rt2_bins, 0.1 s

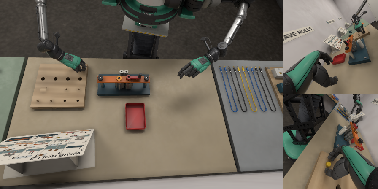R 328 -362 46, 0 1 -100, -4 100 1, 32, tips 16 23 124, 24 71 125, 7 70 125, -10 40 66, -21 40 59. L 339 243 175, 32 -38 -87, -55 67 -50, 50, tips 15 -14 124, 24 -79 126, 6 -79 126, -10 -41 66, -22 -39 59. Base. Camera 827 5 924, -41 3 -91, -13 99 9

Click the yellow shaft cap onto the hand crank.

0 128 128 128 128 128 128 175 128 130 128 128 125 128 128 126 128 128 128 128 128 128 128 128 128 128 128 128 128 122 128 128 128 128 128 128 128 128 128 128 128 128 128 128 128 128 128 128
